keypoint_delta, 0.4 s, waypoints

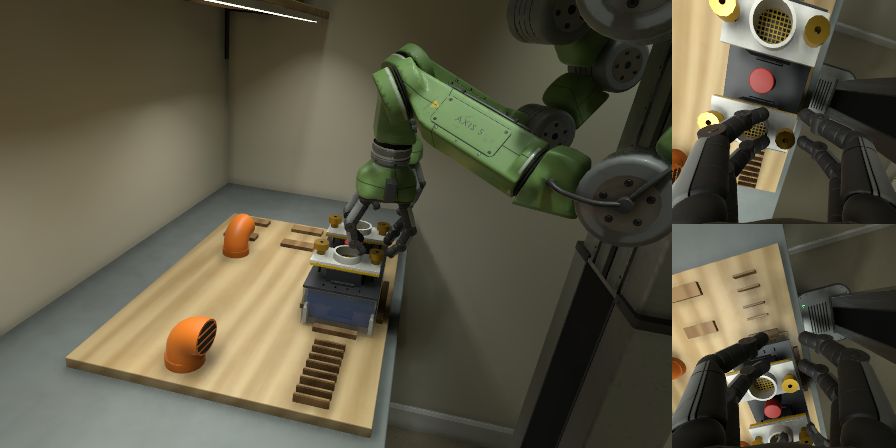R 142 297 848, 5 99 10, 91 -1 -41, 33, tips 18 -24 147, 18 24 147, -18 25 147, -18 -25 147. L 98 313 682, 0 99 14, 100 -1 4, 33, tips 18 24 147, 18 -25 146, -18 -25 146, -18 24 147. Base. Camera 473, 4 39 92, 100 -10 0

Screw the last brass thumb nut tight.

R500500500504500498496500502t500500500i500501500m500500500r500500500 L501501499490500507500499497t500500500i500500500m500500500r500500500 B500500500
